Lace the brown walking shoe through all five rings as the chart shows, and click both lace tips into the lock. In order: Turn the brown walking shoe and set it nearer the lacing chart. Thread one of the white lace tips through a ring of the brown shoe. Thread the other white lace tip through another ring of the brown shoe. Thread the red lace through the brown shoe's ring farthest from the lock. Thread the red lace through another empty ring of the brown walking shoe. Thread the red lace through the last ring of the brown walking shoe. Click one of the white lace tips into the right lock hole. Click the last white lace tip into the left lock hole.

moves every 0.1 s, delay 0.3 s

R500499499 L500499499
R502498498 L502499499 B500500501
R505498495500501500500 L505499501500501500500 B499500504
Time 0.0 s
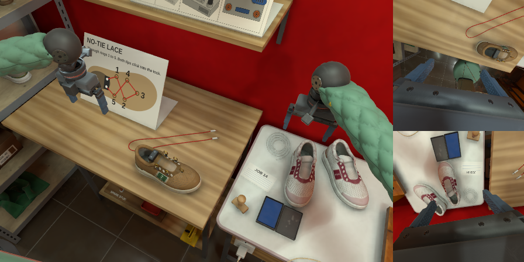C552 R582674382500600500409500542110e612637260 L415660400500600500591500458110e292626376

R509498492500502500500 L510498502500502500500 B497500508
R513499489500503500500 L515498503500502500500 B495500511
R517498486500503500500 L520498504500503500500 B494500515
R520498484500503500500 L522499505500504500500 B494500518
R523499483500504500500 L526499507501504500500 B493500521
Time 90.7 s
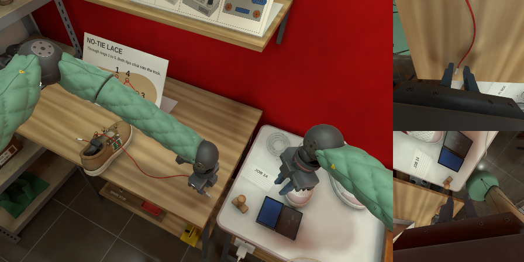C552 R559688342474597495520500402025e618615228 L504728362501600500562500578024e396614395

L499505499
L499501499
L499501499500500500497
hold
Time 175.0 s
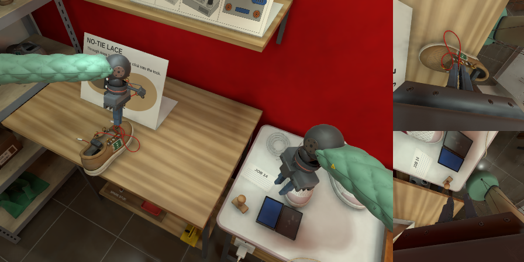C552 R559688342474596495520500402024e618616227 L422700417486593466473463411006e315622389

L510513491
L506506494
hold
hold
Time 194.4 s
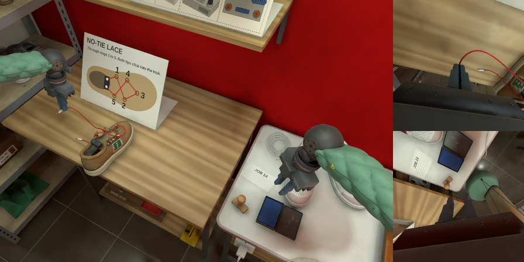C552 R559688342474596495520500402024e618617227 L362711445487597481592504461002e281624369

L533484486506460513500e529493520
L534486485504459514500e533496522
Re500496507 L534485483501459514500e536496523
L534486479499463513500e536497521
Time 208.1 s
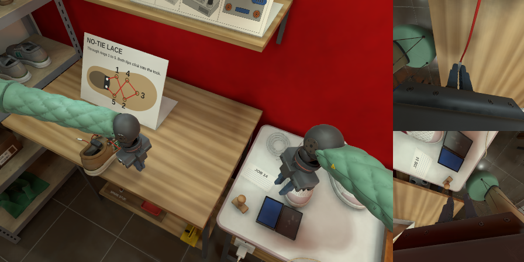C552 R559688342474596495520500402024e618615227 L448718378505600496564500577006e323633391

L500516498e506513500
L487519508
L480520512
L482518511
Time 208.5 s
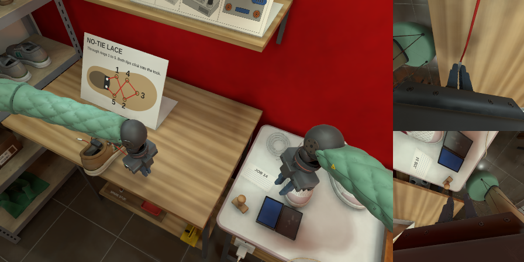C552 R559688342474596495520500402024e618616227 L454722374505600496564500577006e330635393

L488515508
L494513504501500500518
L498507501
hold
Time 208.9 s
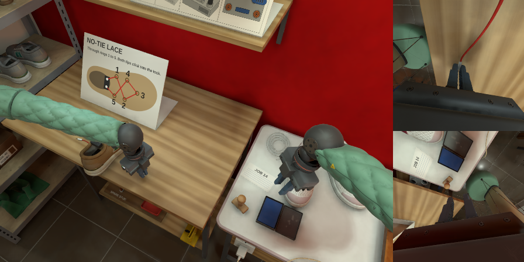C552 R559688342474596495520500402024e618615227 L448730378506600495564500577006e324639391

hold
L499499499500500500500
hold
hold
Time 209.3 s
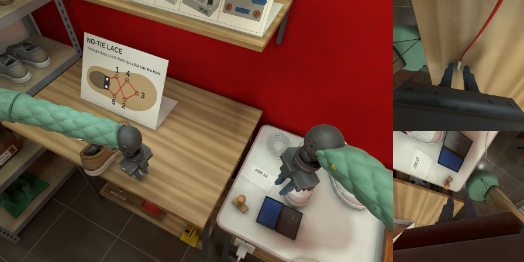C552 R559688342474596495520500402024e618615227 L447734379505600496564500577023e324640390

hold
hold
L497494500497500496500
L496490502493500492500
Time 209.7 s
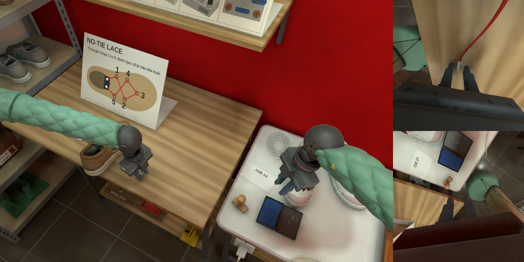C552 R559688342474596495520500402024e618615227 L447734379505600496564500577023e324640390

L495490502488500486500e472507488
L497493501485500482500
L496495502485500481500
L497496502486500482500
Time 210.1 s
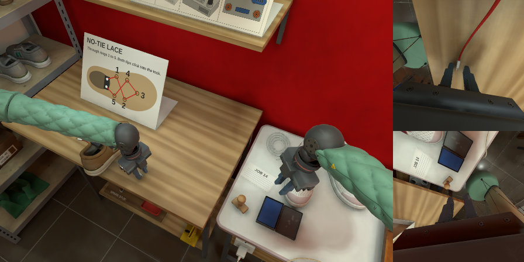C552 R559688342474596495520500402024e618615228 L446732379510599492564500577024e319641389

L497496502489500485500
L498497501492500490500
L499498500496500495500
hold
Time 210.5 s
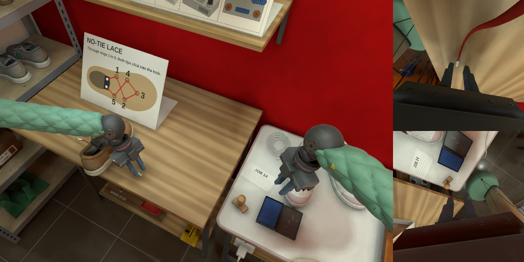C552 R559688342474596495520500402024e618616227 L445730380534590472564500577024e305647382

hold
hold
hold
hold
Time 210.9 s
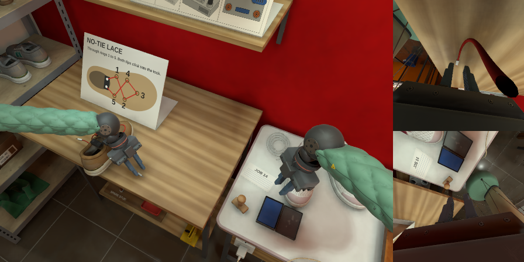C552 R559688342474596495520500402024e618616227 L445729381542584465564500577024e301650379

L498499500
hold
hold
L499499499
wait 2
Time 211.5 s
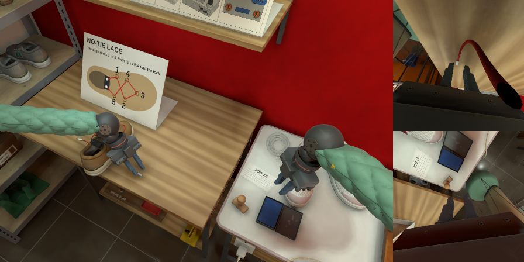C552 R559688342474596495520500402024e618616227 L444729381542584465564500577024e301650379

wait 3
L498502498500497500500
L497505496500496500500
L496508496500496500500
L498507498
L499504499
hold
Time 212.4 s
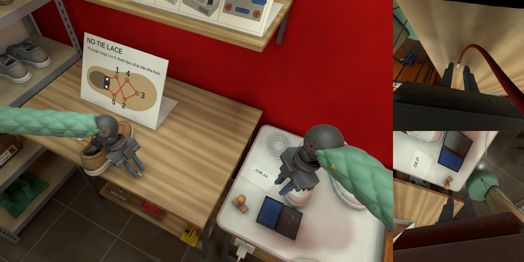C552 R559688342474596495520500402024e618616227 L444731380543584467561500579024e300651378

L500501499500500499476
hold
L500501500
hold
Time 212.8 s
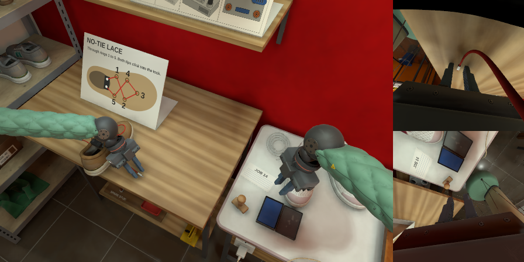C552 R559688342474596495520500402024e618616227 L444732380543584467560500580024e300652377

hold
hold
hold
L500493499e503496503
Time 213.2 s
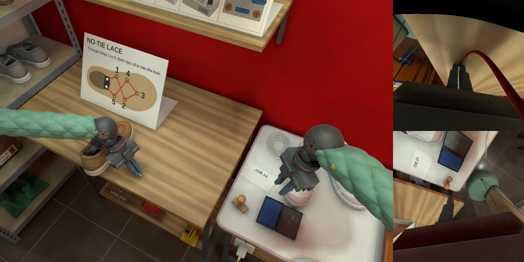C552 R559688342474596495520500402024e618616228 L444732380544584467560500580005e300652377

L499483500
L499468500
L496460500501502500500
L491459501506509500500
L485466502512517499500e494479501
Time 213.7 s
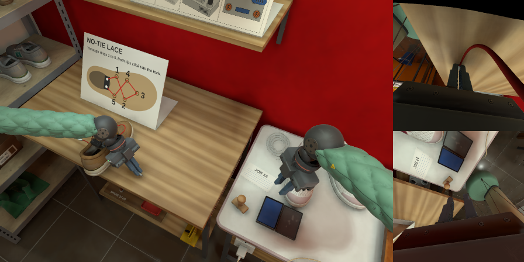C552 R559688342474596495520500402024e618616227 L444730380544584467560499580005e299650378

L483475503518525495500e491482498
L482482504522530492500e486487494
L481487503523532489500e482495489
L481487503522532486500e478497485
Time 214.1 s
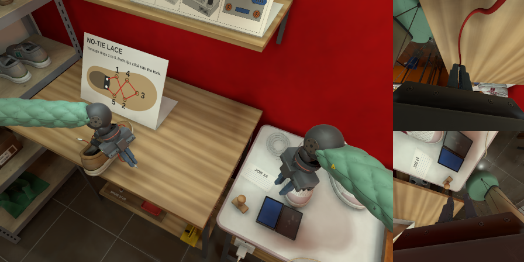C552 R559688342474596495520500402024e618616227 L441715381541586470569493572005e296642377

L480486502520533483500
L481486502517533481500
L482487502513532479500
L484489502510531479500
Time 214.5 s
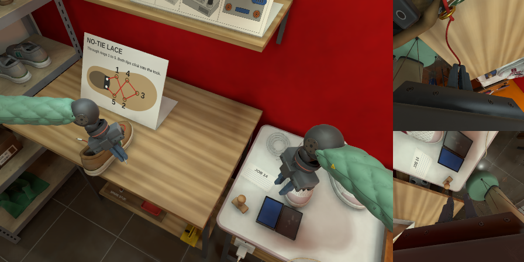C552 R559688342474596495520500402024e618616227 L433709382543588479589464529005e287638372

L484490503511531481500
L485491503515531486500
L485492505521532491500e498501498
L486494506526531494500e500495501
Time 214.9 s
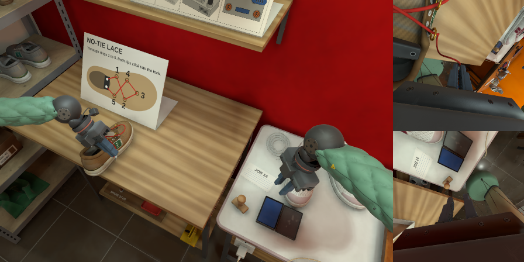C552 R559688342474596495520500402024e618615227 L426704383556578473576438480005e276641363

L487495508529530492500
L489495508528529489500
L490495508526528485500
L491494508524528482500
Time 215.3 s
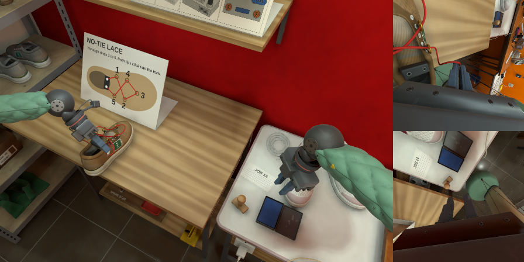C552 R559688342474596495520500402024e618615227 L420701386555578469547441435005e272641360

L491494507521528479500
L492493507518528476500
L492493505513527475500e497516492
L493493505510526474500e502520496
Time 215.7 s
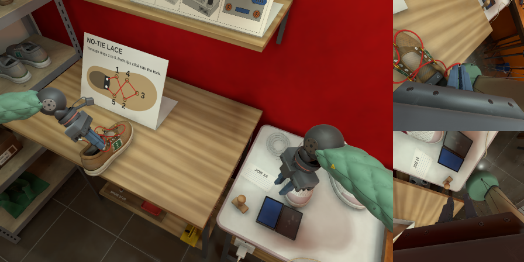C552 R559688342474596495520500402024e618615227 L417699389560577476504467406005e268642354

L490494509506519480500e504517499
L485497514503511489500e503511500
L485502513501505495500e504506502
L490507508
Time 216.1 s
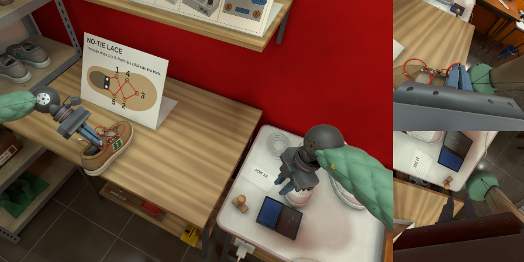C552 R559688342474596495520500402024e618616227 L414696392572559464460493409005e265648350

L496508502
hold
hold
hold
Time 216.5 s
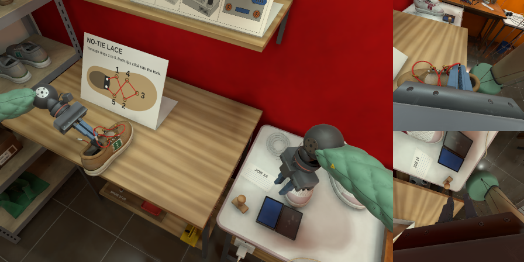C552 R559688342474596495520500402024e618615227 L409698397574552458450500413005e265651349

hold
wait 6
L499492497501499500500
L498487495501496500500
L498488496500487500500
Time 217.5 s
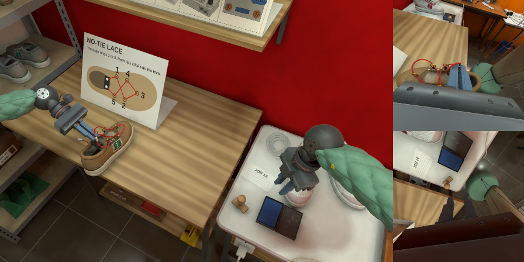C552 R559688342474596495520500402024e618616227 L409699397574552458450500413005e265651349

L500494497500477500500
L500498499500469500500
L499499499500465500500e479481477
L498499499500468499500
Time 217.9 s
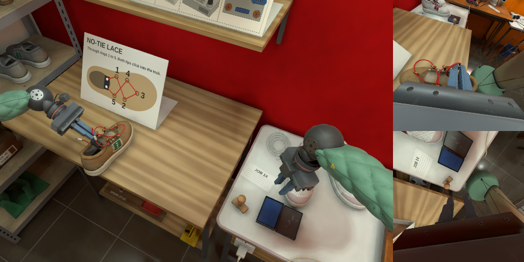C552 R559688342474596495520500402024e618616227 L408695396578553467462500408005e262649346

L499498499500475499500
L499499499500481500500
L499499499500483500500
L498499498500484500500
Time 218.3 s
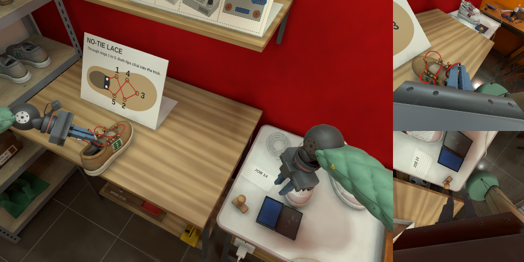C552 R559688341474596495520500402024e618616227 L408695396585553505506500400005e253642336

L498499498500486500500
L498499499501491500500
hold
L499499499500499500500
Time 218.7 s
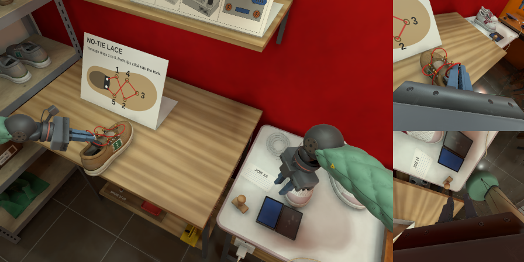C552 R559688342474596495520500402024e618616228 L408695396581553524529500404005e251639333

L500499499
hold
hold
hold
L500500499500494500500
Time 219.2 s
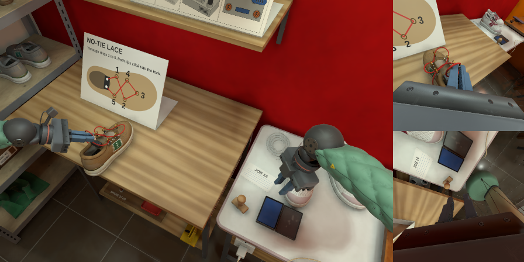C552 R559688342474596495520500402024e618616228 L408695396580553529534500406005e250640332

L501502500500487500500
L501503501500482500500
L500504502500481500500
L499506501500488499500
L500508500501494499500
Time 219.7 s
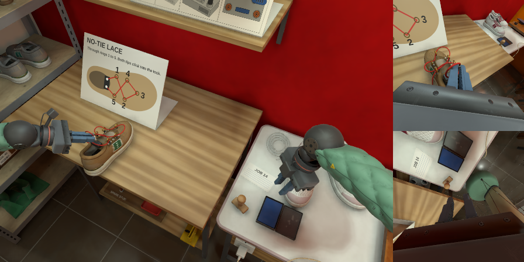C552 R559688342474596495520500402024e618616228 L408696396577553535542500409005e250642331

L499506499
hold
L499499499
hold
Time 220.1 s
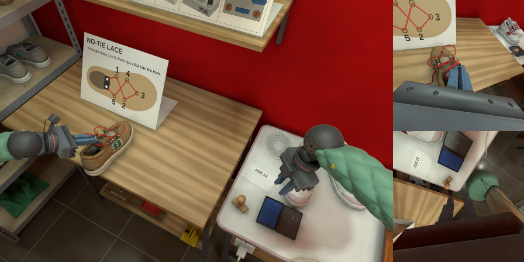C552 R559688342474596495520500402024e618616228 L408699396570552549557500418005e252650331

hold
L499501499
L499504500
L499505500
L499504499
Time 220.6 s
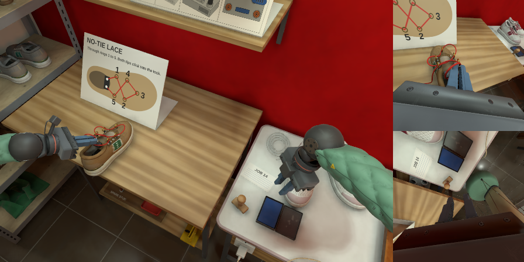C552 R559688342474596495520500402024e618616228 L408700396570552549558500418005e252651331

L500503499
hold
hold
hold
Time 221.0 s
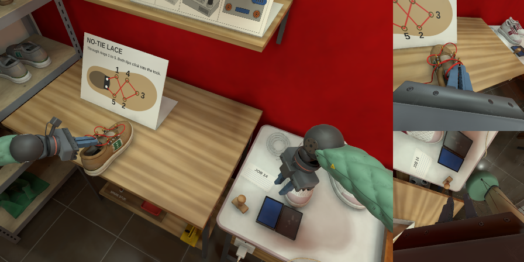C552 R559688342474596495520500402024e618616228 L408701396570552550558500418005e252651331

L500504499
L500506499
L500508499
L500509499
L500508499
hold
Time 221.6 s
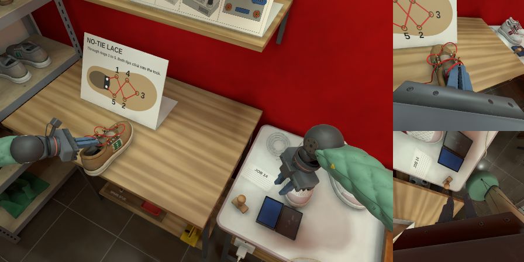C552 R559688342474596495520500402024e618616228 L408702396570551550558501418005e252652330

hold
L500503499
L500500499
L500498499
L499496499
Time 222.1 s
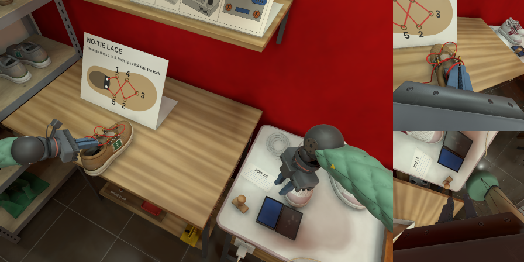C552 R559688342474596495520500402024e618616228 L408703396570551550558500418005e252653330

hold
hold
hold
hold
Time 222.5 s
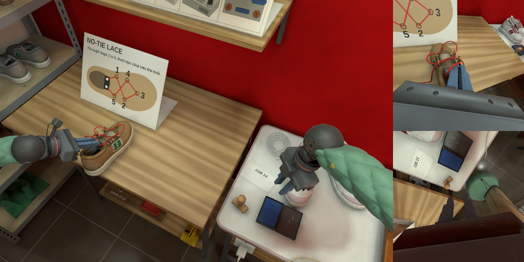C552 R559688342474596495520500402024e618616228 L408703397569553549558500418005e252652331

hold
hold
L500499499
L499501499500500500515
L499501499
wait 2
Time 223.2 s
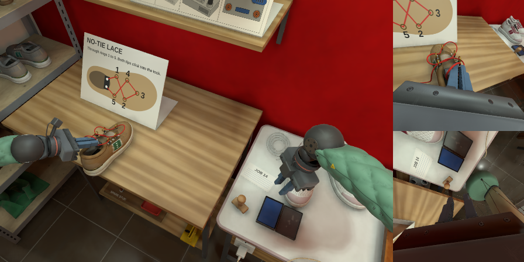C552 R559688342474596495520500402024e618616228 L408702396569553549558500418005e252652331

L499499499
L495495496
L491491493
L486486490
L484483488
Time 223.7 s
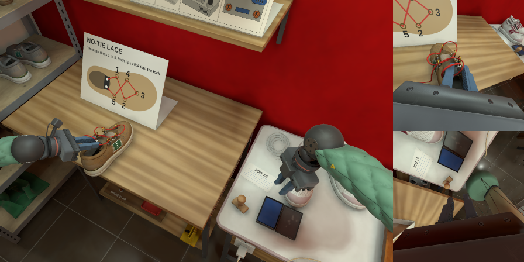C552 R559688342474596495520500402024e618616228 L408703396569553549558500418020e252652331

L482480487
L484480488
L486483491
L491488493
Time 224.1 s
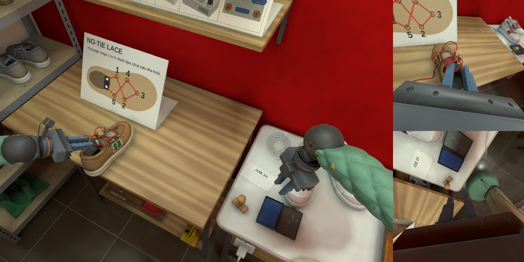C552 R559688342474596495520500402024e618616228 L404698393569553549558500418020e248646326

L495494496
hold
hold
L500499499
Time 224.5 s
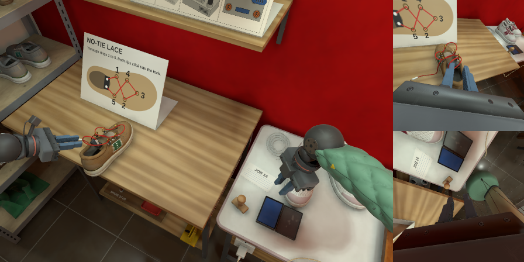C552 R559688342474596495520500402024e618616228 L398692389569553549558500418020e244639320

L499499499500501500504
L495501502498505502500
L491502506497510505500
L488503508496513507500
